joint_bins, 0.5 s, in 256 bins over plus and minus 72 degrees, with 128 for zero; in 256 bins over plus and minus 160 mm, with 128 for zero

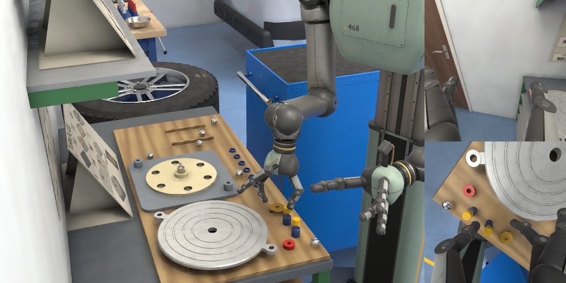R joints -1 -8 -15 107 -47 -102 128, 437 -41 102, 16 2 -99, 39 -92 4, 55, tips 0 -37 145, 23 102 129, 0 35 146, -23 103 129. L joints -15 2 18 122 -31 -16 99, 578 263 307, 97 -21 -7, -22 -97 -10, 126, tips 0 76 145, 23 -102 129, 0 -74 147, -23 -102 129. Torso joints 865. Base. Camera 1357 813 916, -57 -69 -45, -76 65 -4

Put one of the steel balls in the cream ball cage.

139 129 101 110 147 137 105 111 128 128 128 128 128 128 128 128 128 128 128 128 128 128 128 128 128 128 128 255 128 128 128 128 128 128 128 128 128 128 128 128 128 128 128 128
